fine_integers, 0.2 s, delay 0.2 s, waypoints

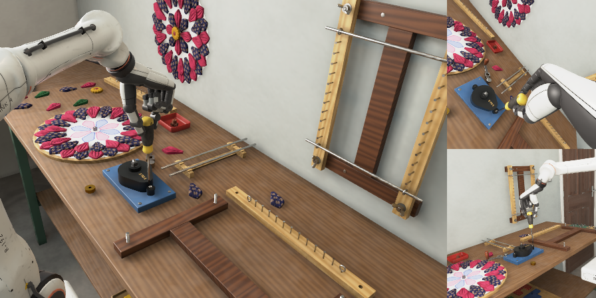R 473 264 1040, 2 -7 -100, 96 28 0, 12, tips 21 42 176, 22 89 178, 9 64 89, -14 61 79, -31 59 73. Base. Camera 7 -564 1524, 57 65 -50, 77 -64 5
47261,26411,104036,18492,24661,-620,1232,2135,4249,17629,2217,8856,17810,902,6366,8923,-1435,6104,7926,-3106,5908,7258,0,0,0

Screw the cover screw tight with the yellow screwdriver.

47196,26483,104216,12391,28213,-73,0,2528,7936,16236,2768,5420,16383,893,6295,8993,-1404,6028,8001,-2993,5841,7426,-7,-56,-1
